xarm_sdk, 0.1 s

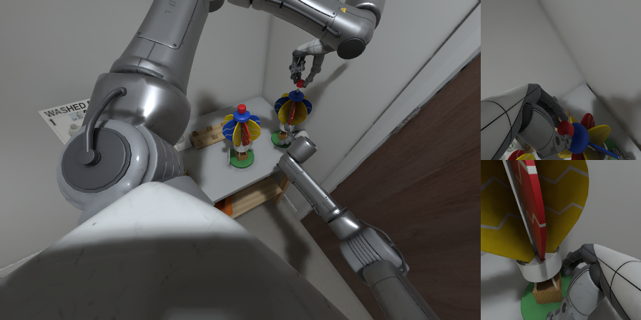R 661 261 793, 17 65 -74, 97 -24 2, 72, tips 11 7 134, 26 95 136, 8 96 135, -11 43 71. L 668 282 1065, 0 0 -100, -23 -97 0, 20, tips 15 -32 134, 26 -69 135, 7 -67 135, -11 -47 60. Base. Head 43 54. Camera 106 51 1362, 43 40 -81, 69 -73 0
right.set_servo_cartesian([660.9, 260.8, 792.7, 178.8, -42.5, 76.8])
right.set_gripper_position(593)
right.move_thumb(11.4, 7.2, 134.3)
right.move_index(25.5, 95.2, 135.6)
right.move_middle(8.3, 96.2, 134.8)
right.move_ring(-10.7, 43.5, 71.2)
left.set_servo_cartesian([668.5, 282.1, 1064.9, 179.9, 0.2, -13.5])
left.set_gripper_position(166)
left.move_thumb(15.5, -31.5, 133.6)
left.move_index(25.6, -68.6, 135.1)
left.move_middle(7.0, -67.2, 135.0)
left.move_ring(-11.0, -47.0, 60.3)
base.move(0.0, 0.0, 0.0)
head.move(43.4, 53.8)

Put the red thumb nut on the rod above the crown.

right.set_servo_cartesian([661.5, 260.1, 781.5, 178.8, -41.9, 76.8])
right.set_gripper_position(602)
right.move_thumb(11.5, 5.3, 133.3)
right.move_index(25.5, 95.4, 135.6)
right.move_middle(5.3, 95.2, 135.8)
right.move_ring(-10.6, 43.5, 71.3)
left.set_servo_cartesian([669.7, 282.5, 1064.3, 179.9, 0.2, -13.5])
left.set_gripper_position(47)
left.move_thumb(15.5, -44.5, 130.7)
left.move_index(24.5, -63.2, 133.6)
left.move_middle(6.7, -59.8, 132.2)
left.move_ring(-11.0, -47.1, 60.3)
base.move(0.0, -0.2, 0.0)
